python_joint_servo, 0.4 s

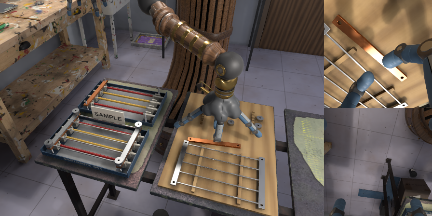R joints 84 65 -101 133 64 -100 -41, 462 -353 237, 0 0 -100, 0 100 0, 195, tips 0 -110 179, 109 0 179, 0 109 179, -109 0 179. L joints -5 58 99 90 -58 -82 -50, 495 656 63, 0 0 -100, -76 -65 0, 26, tips 0 23 163, 144 0 159, 0 -23 163, -146 0 158. Torso joints 490. Camera 1049 1027 730, -48 -59 -65, -77 63 -1
right.servo_j([1.473, 1.128, -1.758, 2.321, 1.120, -1.740, -0.719])
right.gripper.move(0.195)
right.move_thumb(0.000, -0.110, 0.179)
right.move_index(0.109, 0.000, 0.179)
right.move_middle(0.000, 0.109, 0.179)
right.move_ring(-0.109, 0.000, 0.179)
left.servo_j([-0.080, 1.017, 1.734, 1.567, -1.011, -1.433, -0.864])
left.gripper.move(0.026)
left.move_thumb(0.000, 0.023, 0.163)
left.move_index(0.144, 0.000, 0.159)
left.move_middle(0.000, -0.023, 0.163)
left.move_ring(-0.146, 0.000, 0.158)
torso.move(0.490)

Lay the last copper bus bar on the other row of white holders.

left.servo_j([-0.062, 0.986, 1.771, 1.490, -0.988, -1.362, -0.842])
left.move_thumb(0.000, 0.023, 0.162)
left.move_index(0.147, 0.000, 0.157)
left.move_middle(0.000, -0.022, 0.163)
